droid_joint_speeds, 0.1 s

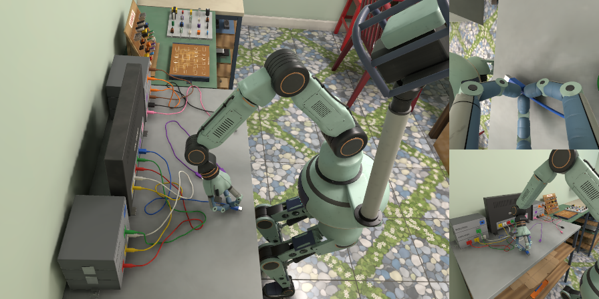R joints -13 28 105 18 64 26, 330 160 19, -48 21 -85, 77 -35 -53, 6, tips 0 -14 131, 9 4 132, -9 5 132. Torso joints 171. Base. Camera 481 931 1123, -9 -68 -73, -100 4 9

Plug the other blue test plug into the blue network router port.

[-0.01, -0.17, -0.01, -0.02, 0.17, 0.07, 0.98, 0.000, 0.000, 0.000, 0.000, 0.000, 0.000, 0.000, 0.000, 0.000, 0.000, 0.000, 0.000, 0.00]
